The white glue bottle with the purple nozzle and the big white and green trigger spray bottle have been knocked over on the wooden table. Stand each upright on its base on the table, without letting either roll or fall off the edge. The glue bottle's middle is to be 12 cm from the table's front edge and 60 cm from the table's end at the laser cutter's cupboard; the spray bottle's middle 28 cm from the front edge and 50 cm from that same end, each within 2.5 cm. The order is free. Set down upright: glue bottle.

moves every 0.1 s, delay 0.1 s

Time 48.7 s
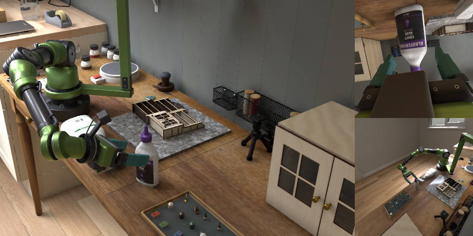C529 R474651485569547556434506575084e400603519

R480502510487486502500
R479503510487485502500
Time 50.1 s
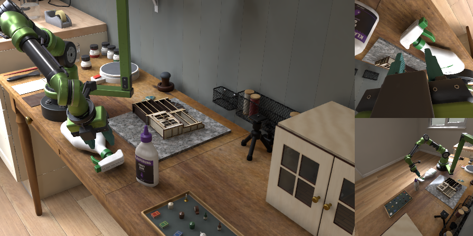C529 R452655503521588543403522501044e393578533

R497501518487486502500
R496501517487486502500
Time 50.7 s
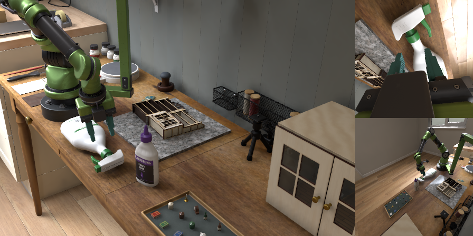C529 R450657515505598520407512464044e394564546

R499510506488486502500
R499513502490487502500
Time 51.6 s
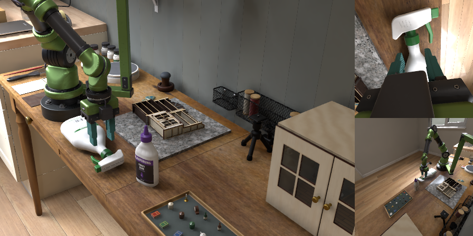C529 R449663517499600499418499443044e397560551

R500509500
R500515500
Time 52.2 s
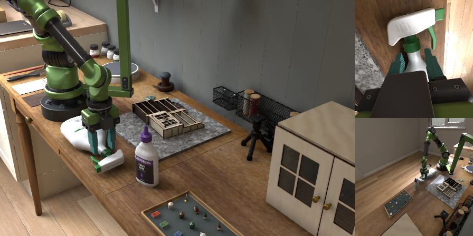C529 R449671517499600500418499443044e399563546

R500511500
R500505500
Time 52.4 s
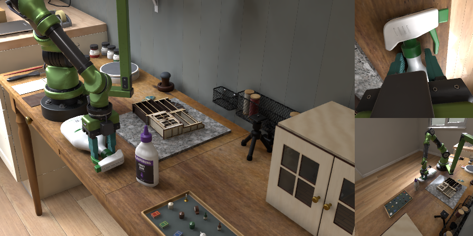C529 R449675517499600500418499443044e399565544

hold
R500500500
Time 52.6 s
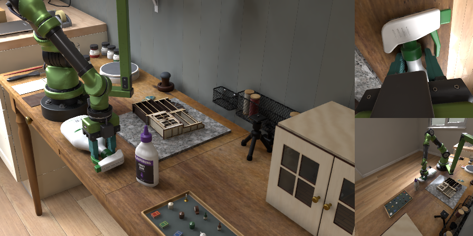C529 R449677517499600500418499443044e400566543

R500500500500500500460
R500500500500500500460
R500500500500500500460
hold
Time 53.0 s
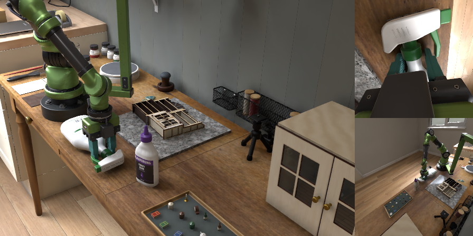C529 R449677517499600499418499443044e400565543

R500500500500500500461
hold
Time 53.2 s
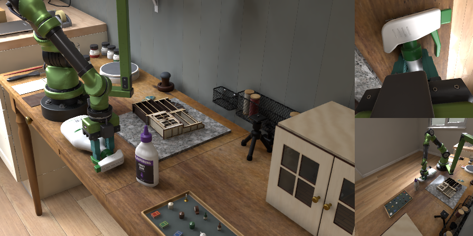C529 R449677517499600499418499443032e400565543

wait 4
R501495499499500499500
R501489499496500498500
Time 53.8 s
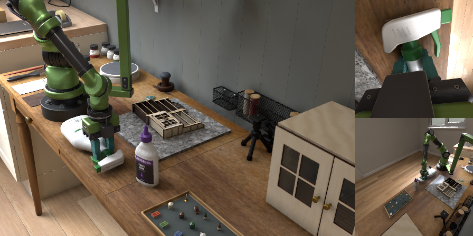C529 R449677517499600499418499443032e400565543

R502479497493500495500
R503470495491500493500e489481528
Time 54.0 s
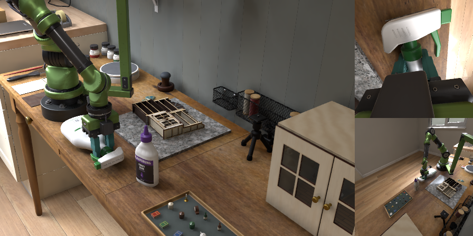C529 R450674517502600495418499443032e399564545

R504462494489500492500e489478536
R504458494487500491500e492477544
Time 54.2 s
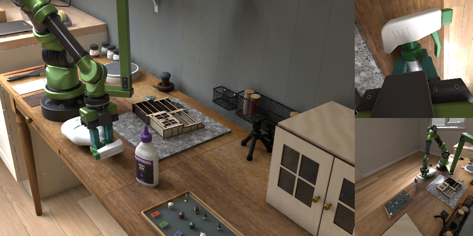C529 R450667515508599488418499443031e397560551

R504459494487500491500
R504461494487500491500
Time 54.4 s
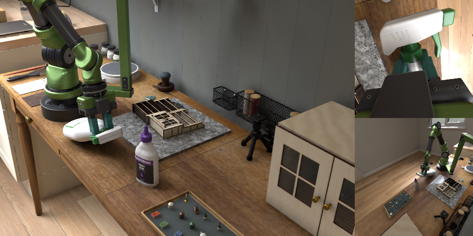C529 R451658514515596477418499443031e395554561

R504466495488499492500
R503470496489499493500e491495528
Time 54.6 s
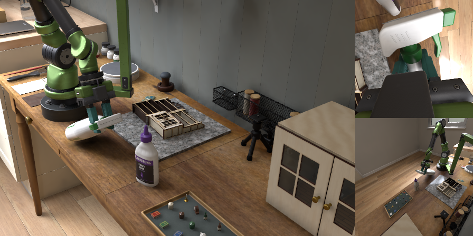C529 R452648512524591465418499443031e395549576

R503474496490497493500e481500517
R503476497490496493500e466507505
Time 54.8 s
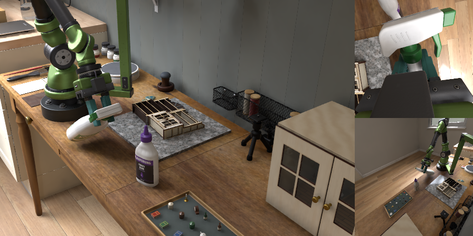C529 R453644512528587459418499442031e394549579

R503478497490494492500e453515493
R504480497490493491500e448521486
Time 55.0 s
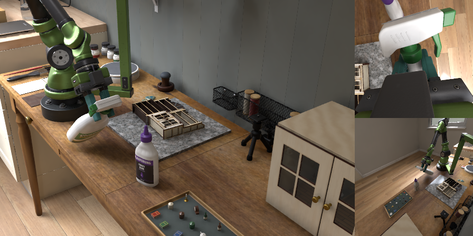C529 R454639511537579452421499438031e383551581

R504485497491491491500e452525483
R505488498492489492500e458526483
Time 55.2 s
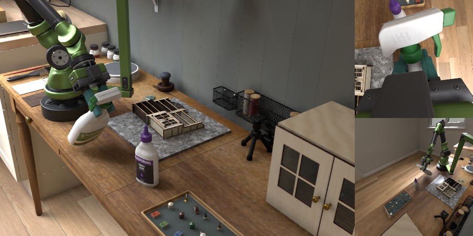C529 R455636510543574449424499435031e377553580

R506488499493488492500e465525485
R509486501492489492500e470524487
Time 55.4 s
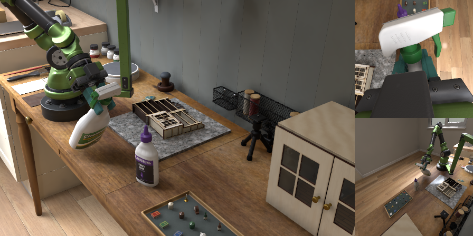C529 R456633509553567448430499428031e368559577

R516484502493492492500e476525481
R525483503494494492500e484526470
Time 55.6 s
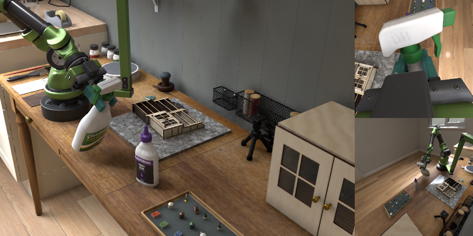C529 R458630509561560448436499423031e362564575

R535484503495496493500e500518463
R543488504497497496500e518506460
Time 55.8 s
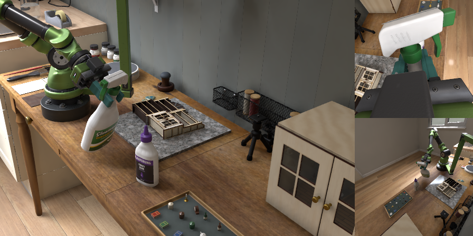C529 R466626510568552448439500421031e357572564

R550492505499497498500e535496461
R554495505499497500500e546490465
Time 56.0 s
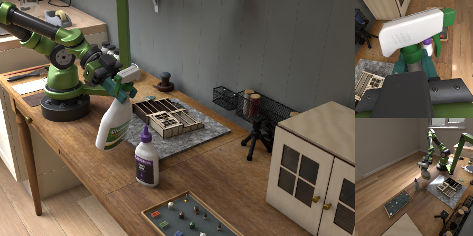C529 R474625511569550449440500420031e360573559

R554496501500497501500e551489470
R553497496500497502500e552491475
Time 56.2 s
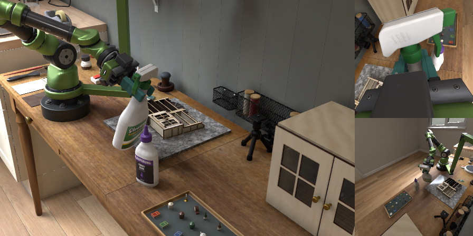C529 R486624511571549450442500418031e369572550

R551497489500497502500e550495479
R549497482500497501500e547500481
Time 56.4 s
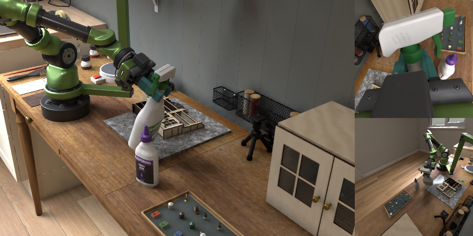C529 R498624510572550451444500417031e380571544

R547497475500497501500e545504483
R546498471500497501500e544507485
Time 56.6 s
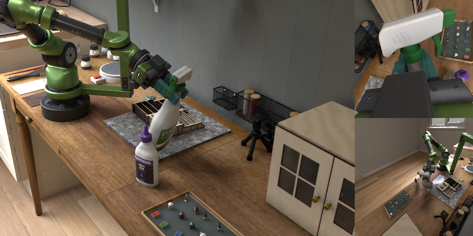C529 R508624505573550453446500416031e390572539

R543499471500497501500
R540501472
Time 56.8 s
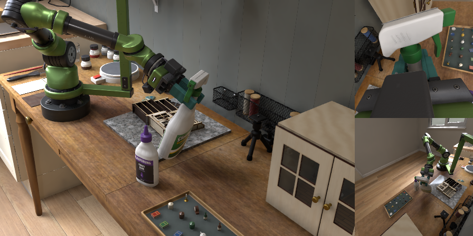C529 R518624499574550455448500415031e399574535

R535504476499499501500
R528505481499499501500
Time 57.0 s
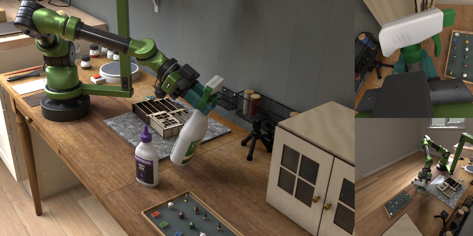C529 R529626492574550456449500414031e411579530

R519504486
R511502491
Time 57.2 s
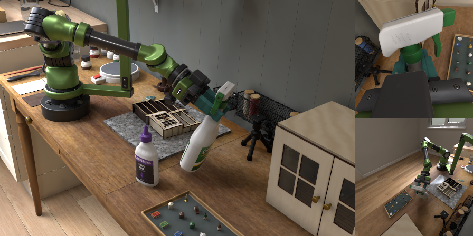C529 R533628489575550456449500414031e414581529

R505500496
R501498498
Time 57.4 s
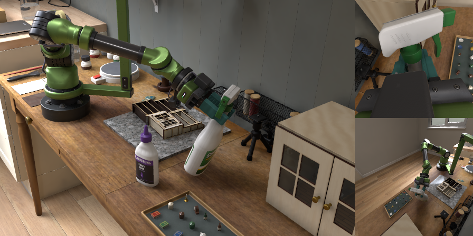C529 R535629488574550456449500414031e417583529

hold
hold
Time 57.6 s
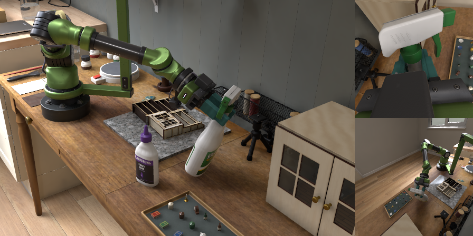C529 R535629487574550456449500414031e418583528

hold
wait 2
R499497501
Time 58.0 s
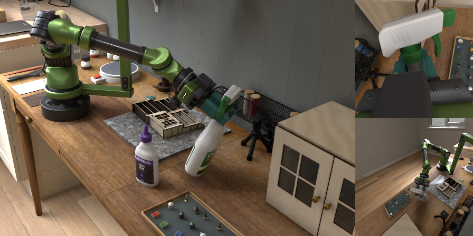C529 R535629487574550456449499414031e418583529

hold
hold
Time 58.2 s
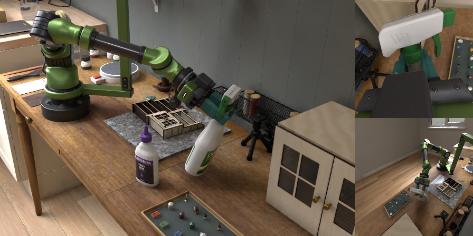C529 R535628487575550456449499414031e418583529

hold
R500499500499500499500
R499499500498500496500
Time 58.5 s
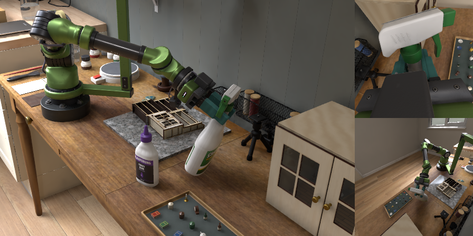C529 R535628487575550456449499414031e418583529

R499501501496500493500
R498502502494500490500
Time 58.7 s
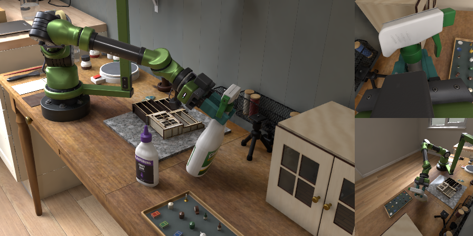C529 R535628487576546455449499414031e417584528

R499501502493499488500
R499500502494499488500e483554478
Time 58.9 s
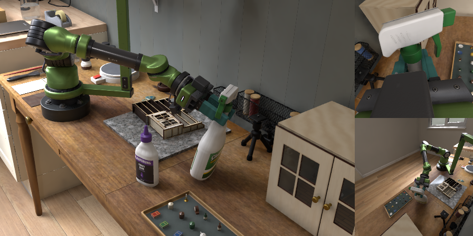C529 R535629487579538452449499414031e414589525

R499499502496499491500e487560481
R498498500498500496500e492551488
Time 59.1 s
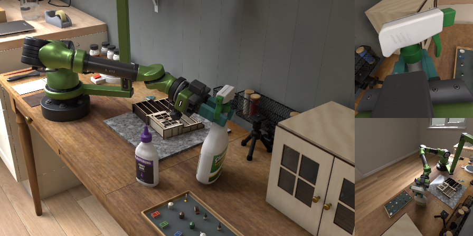C529 R535629488583528451449500414031e410601520

Re497529495
R500498500499500499500e499511499
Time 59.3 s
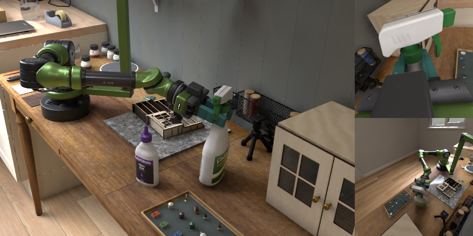C529 R534629488584525451449500414031e408615517

Re500502500
R500499501
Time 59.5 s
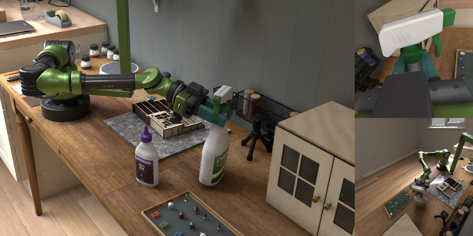C529 R534629488584523451449500414031e408615517

hold
R500499501499497499500
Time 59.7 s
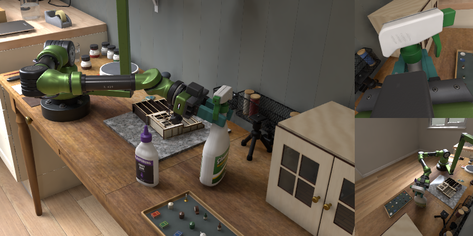C529 R534629488584523451449500414031e408615517

R500499501499493497500
R500501502499490496500
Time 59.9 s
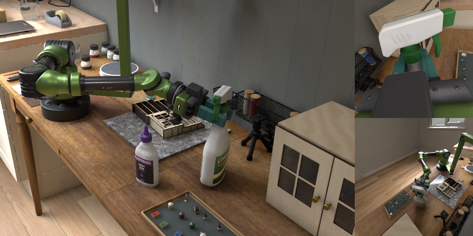C529 R534629488586522453452500412031e408616517

R501502503498489496500
R500503502498492497500e494515500
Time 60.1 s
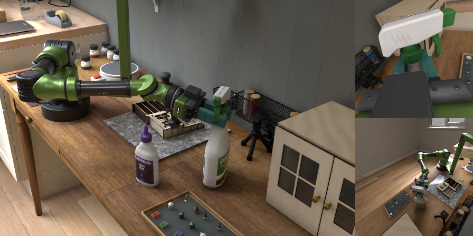C529 R535630488590519460459501409031e406619516

R500503501499496498513
R500501501500498499500
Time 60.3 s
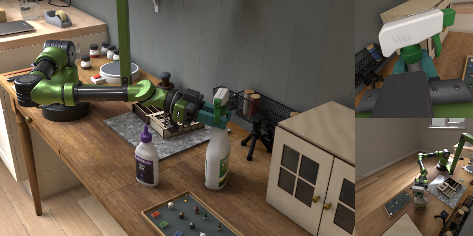C529 R535631489592516464464500407031e404622516

hold
hold
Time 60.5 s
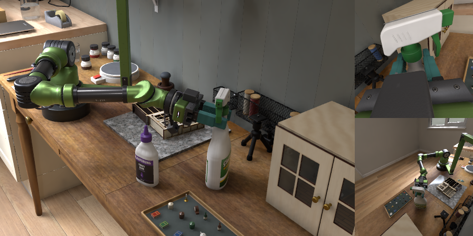C529 R535630489593516466465500406044e404623516

hold
hold
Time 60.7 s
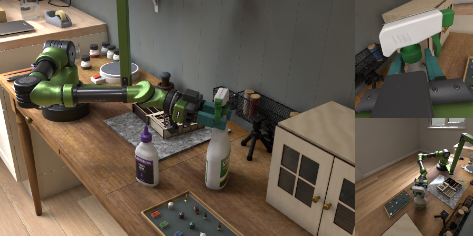C529 R535630489593516466465500406044e404623516

hold
hold
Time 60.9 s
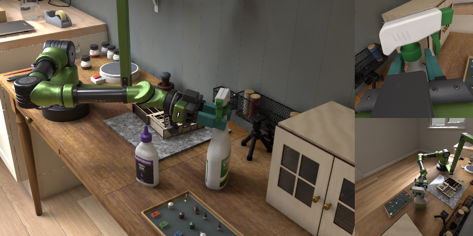C529 R535631489593516465465501406044e404623516

hold
hold
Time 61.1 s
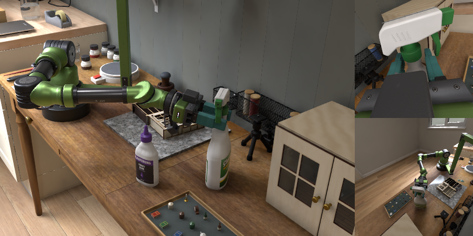C529 R535631489592516465465501406044e404623516

R501501500
R501502500
hold
